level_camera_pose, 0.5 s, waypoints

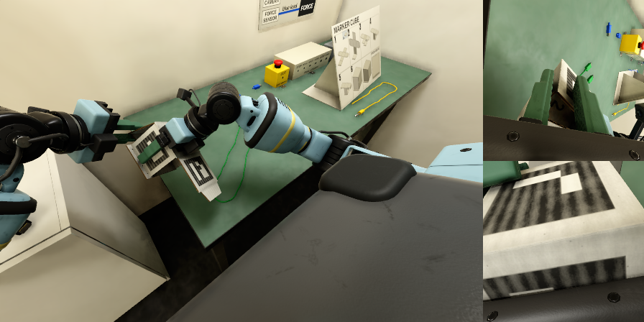R -201 351 309, -79 59 -16, 31 61 72, 92. L -255 302 338, 31 62 72, 56 -73 39, 22. Base. Camera 1231, 0 77 63, 100 0 0
R450588327421559484531561572092 L436576334531562572556427539022 B500500500

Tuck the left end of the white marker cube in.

R450588327422560483532561573085 L435579332532562571553426541021
